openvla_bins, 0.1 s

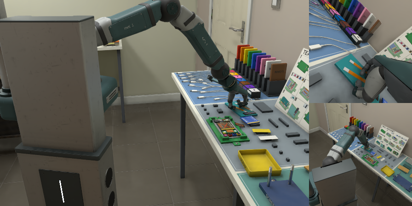R 377 28 1375, 4 91 42, 93 -19 33, 8, tips 17 30 106, 18 63 108, 7 43 74. Base. Camera 573, -3 -92 -38

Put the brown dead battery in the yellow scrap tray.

128 128 128 128 128 128 21 128 128 128 128 128 128 128 128 128 128 128 128
